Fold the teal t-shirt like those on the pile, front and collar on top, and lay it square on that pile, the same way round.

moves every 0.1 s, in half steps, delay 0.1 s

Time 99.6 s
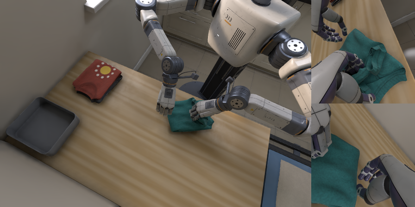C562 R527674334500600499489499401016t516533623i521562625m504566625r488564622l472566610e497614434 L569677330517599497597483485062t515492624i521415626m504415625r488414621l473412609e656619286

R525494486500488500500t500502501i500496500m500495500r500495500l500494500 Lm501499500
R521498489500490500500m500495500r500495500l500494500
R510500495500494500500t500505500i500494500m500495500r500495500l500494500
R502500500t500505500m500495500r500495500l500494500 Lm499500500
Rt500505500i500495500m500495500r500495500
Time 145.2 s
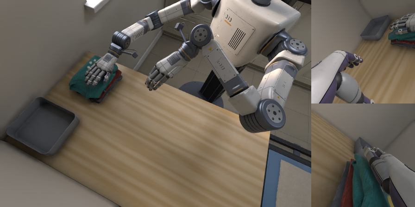C562 R446675372475589461453454425029t555604574i527644597m504653602r483644597l460623585e510661478 L513634348484598491586518548096t515512623i521394624m504394625r487393622l473398604e591611299

R500524498
R502524498
R502522498
R502522500
R500522500
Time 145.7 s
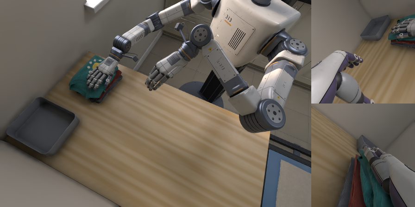C562 R447681371475589461453454425029t555604574i527644597m504653602r483644597l460623585e511663478 L513634348484598491586518548096t515512623i521394624m504394625r487393622l473398604e591611299

R500520498
R500514498
R500510498
hold
R500502500
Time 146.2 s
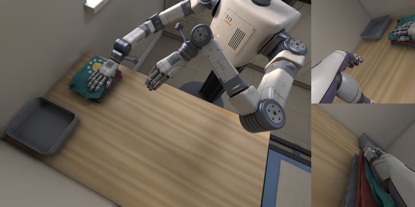C562 R447685371475589461453454425029t555604574i527644597m504653602r483644597l460623585e512664477 L513634348484598491586518548096t515512623i521394624m504394625r487393622l473398603e591611299

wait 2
R500504500
R500508500
R500510500
R500510500
R500508500
